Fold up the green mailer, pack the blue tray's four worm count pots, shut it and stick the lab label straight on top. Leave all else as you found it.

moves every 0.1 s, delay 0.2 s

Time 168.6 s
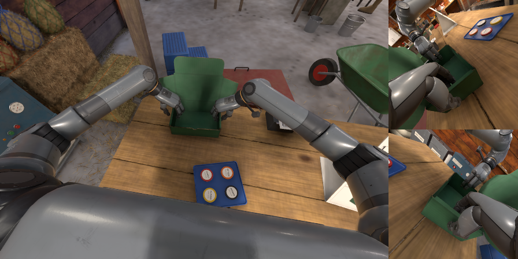C559 R529648352492600504401492509003t518537621i524557623m506557622r486543556e598589275 L474641357500600501402500517029t516476624i526430625m506430625r487459566e400590293 E509559

L521470485506502500500t500506500i501494500m500494500
L533484477511502500500t500502500i500498500m500498500
L540495473513502499500t500507500i501493500m500493500
L542498473514503499500t500502500i500499500m500499500
L540499474513503499500t500507500i501493500m500493500
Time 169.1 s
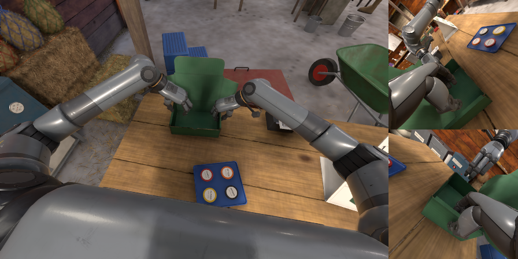C559 R529648353492600504401492509003t518537621i524557623m506557622r486543556e598589275 L489627345501598518402497520042t516482624i526424625m506424625r487459566e397588291 E509559

L537499477511502498500t500502500i500499500m500499500
L527500484508501499500t501506500i501494500m500494500
L517501491505501499500t501507500i501493500m500493500
L508502497
Lt500504500
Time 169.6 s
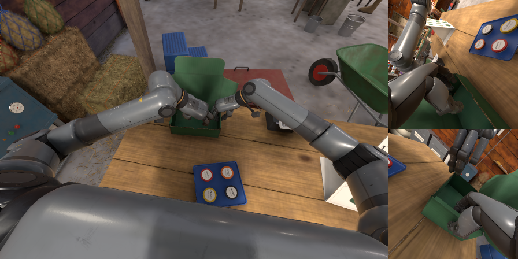C559 R529648352492600504401492509003t518537621i524557623m506557622r486543556e598589275 L503626335503594534403495523055t517489624i527417625m506417625r487459566e400594289 E509559

L500502503500500500500i500499500
hold
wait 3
L500502504
L500503505
L500503506
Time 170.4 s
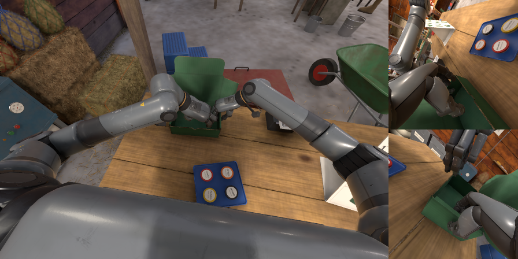C559 R529648352492600504401492509003t518537621i524557623m506557622r486543556e598589275 L504626335504594534403496523063t517493624i527414625m506414625r487459566e401594289 E509559

hold
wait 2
Li500499500m500501500
Lt500505501i501494501m500512496
Lt500512500i501488500m500533480
Lt500517499i502484499m500539462
